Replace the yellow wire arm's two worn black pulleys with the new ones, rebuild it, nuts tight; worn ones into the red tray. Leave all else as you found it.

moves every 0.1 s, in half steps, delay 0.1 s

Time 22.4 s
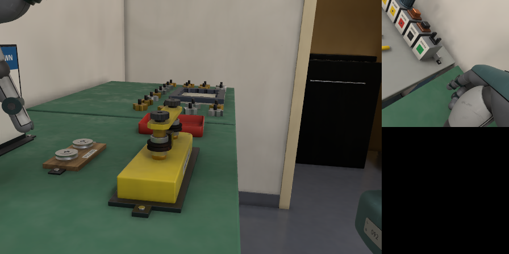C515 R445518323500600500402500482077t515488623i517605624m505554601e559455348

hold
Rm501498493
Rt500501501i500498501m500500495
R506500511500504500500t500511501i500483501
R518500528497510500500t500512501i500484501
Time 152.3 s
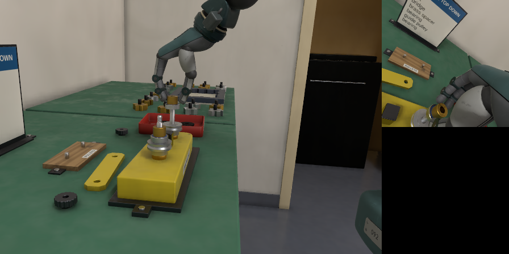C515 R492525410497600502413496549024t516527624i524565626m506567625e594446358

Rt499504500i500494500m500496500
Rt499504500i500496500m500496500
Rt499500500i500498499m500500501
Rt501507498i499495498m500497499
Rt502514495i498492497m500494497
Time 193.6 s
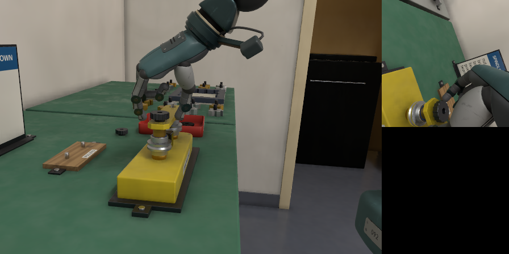C515 R489528380494594532402500480029t515516624i515577625m506544574e600446355

Ri500496500
Rt500504500i500496500
Rt500504500i500496500
Ri500496500
Rt500504500i500496500
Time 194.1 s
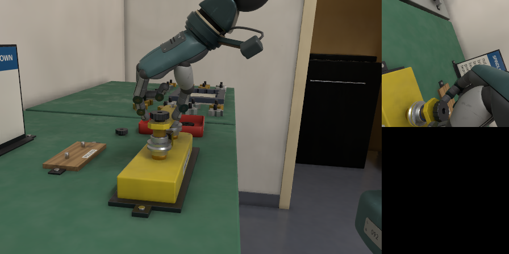C515 R489528380494595532402500481021t515522624i515572625m506544574e600446355

Rt500504500i500501500
Rt500504500i500501500
Rt500504500
Rt500501500
Rt501513497i502486497m500500499
Rt503528489i504471490m500500497
Rt502526490i503474491
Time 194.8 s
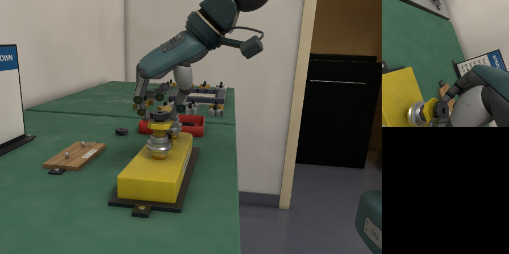C515 R489528380494595532402500481015t515527624i516571625m506544574e600446355

Rt502526490i503474491m500500497
R497498503494508500500t502525491m500500497
R496498505486518498500t502526490i504473491m500500497
R496498505480526499500t502527490m500500497
R498498506479528497500t503531487i505470488m500500497
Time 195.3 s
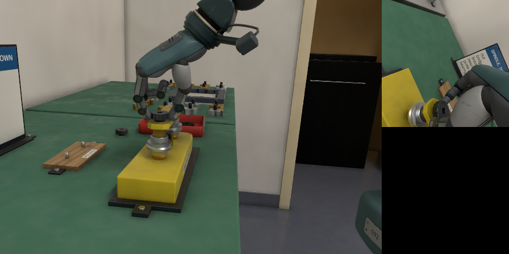C515 R489528380496596528401500487013t515528624i515568625m506544569e599446355

R499498504479528500500t505537483i506466485m500500497
R499498504479528500500t506540481i505463483m500500497
R500498503480528502500t507537483i501467485m500500497
R500498506480528502500t508534486i501469487m500500497
R502498507482528503500t511537483i503467485m500501498
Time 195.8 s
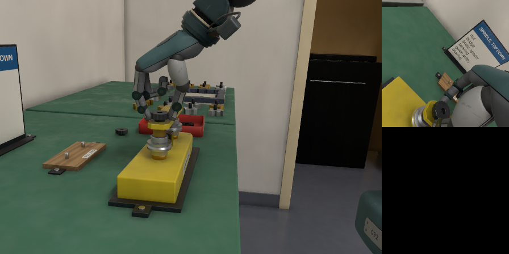C515 R488528380501600507401500515012t510529624i516567625m507544564e598446356

R502498507480528504500t512542479i506463482
R502498504486522504500t513546475i504458477
Rt515549470i506455472
Rt515550469
hold
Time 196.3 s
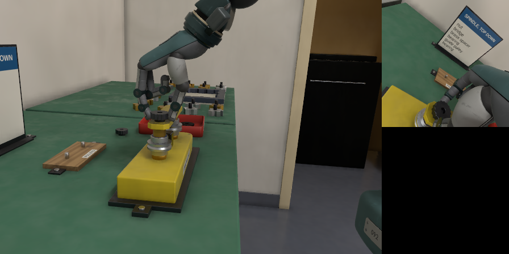C515 R488528380498600496405500532012t510529623i517567625m506545563e598446355

R500498506t516549469i508454472
R500498506496506502500
R502498507490516502500
R502498507488522505500
R501500508486522507500
R501500508486522507500
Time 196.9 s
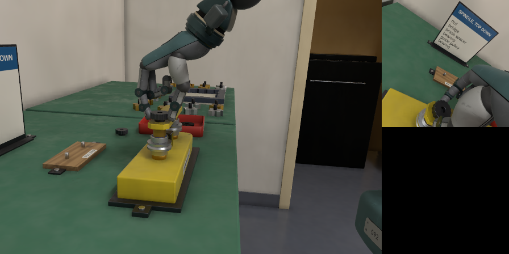C515 R489528380496599490408500540011t511531623i517568625m506545563e599446355

R501500508486522507500
R502500507490516505500
R502500507495508503500t518548470i508453472
R501498508499504502500
hold
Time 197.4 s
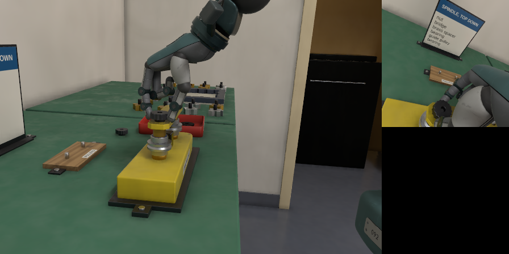C515 R489528380489598482415500553011t509531623i517569625m506545563e600446355

hold
R500500506495508503500
R502500507489518506500t518548469i509453472
R503500508485524511500
R503500508484524513500
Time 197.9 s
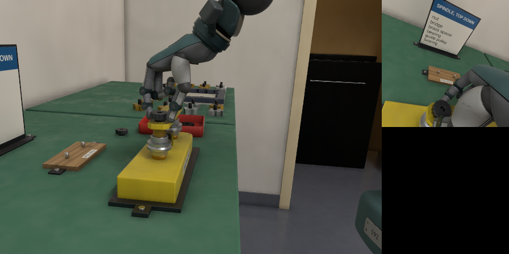C515 R489528380486597479418500558011t511531623i517569625m506545563e601446355

R503500508489518509500
hold
hold
Rt520545473i508454474
Rt510522492i502477493
Rt500499500i500501500
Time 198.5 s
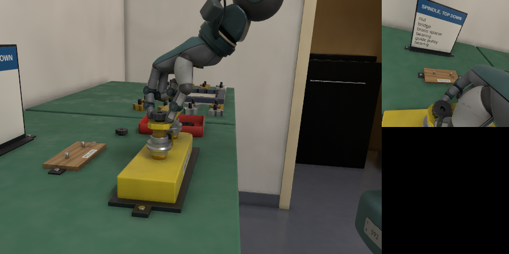C515 R489528380477594474425500566011t510531623i517569625m506545563e603446354

Rt500498500i500503500
Rt500496500i500505500
Rt503486500i500511500m500499504
Rt505484500i499510500m500498507
Rt505489501i499504500m500499508
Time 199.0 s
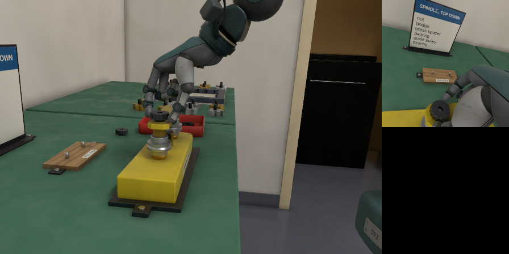C515 R489528381477594474426500567024t510522623i517577625m507544565e603446354

Rt503497501i499497500m500500506
R500488500i499496500m500500505
R499470502m500500503
R495464509t501501500
R490470521503500497500t501501500
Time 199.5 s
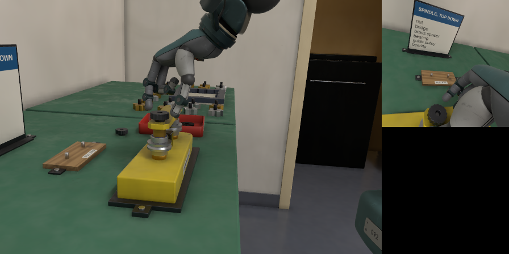C515 R489524382477594474426500567030t514515624i515577625m506543573e604446354

R480484541505500497500m500500501
R471498562510500495500
R463514577511500494500
R460524587511500494500
R459530591511498494500
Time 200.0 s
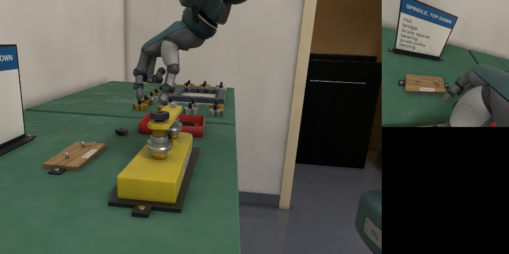C515 R482523396481596480426499567029t515516624i515577625m506543574e595446357

R462534591512498492500
R460536590512496492500
R460538590512496492500
R461542588511496494500
R463544587509494492500
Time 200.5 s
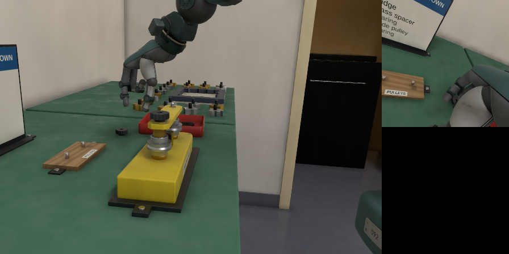C515 R471532420489599489423499564029t515516624i515577625m506543574e575450368

R463544587509494492500
R463546587509494492500
R465546581511492494500
R467542572510492495500
R475536557507494495500
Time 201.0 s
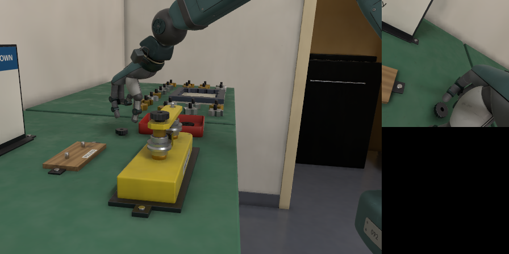C515 R461544442498600497420500559029t515516624i515577625m506543574e558460382

R483530541
R492518522503498500500
R496508507
hold
R500500500500500500500
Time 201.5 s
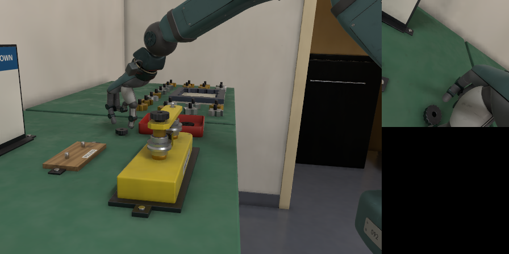C515 R458550449500600500418500557029t515516624i515577625m506543574e552467388

hold
hold
R501508498
R501518498
R500524500
R500524500
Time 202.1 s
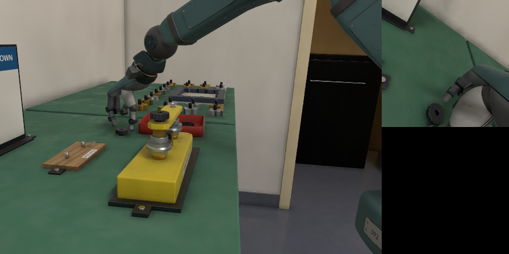C515 R458552449500600500418500557029t515516624i515577625m506543574e551467388

R500516500
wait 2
Rt500502500i500498500
Rt500504500i500496500
Rt500504500i500496500
Rt500504500i500496500
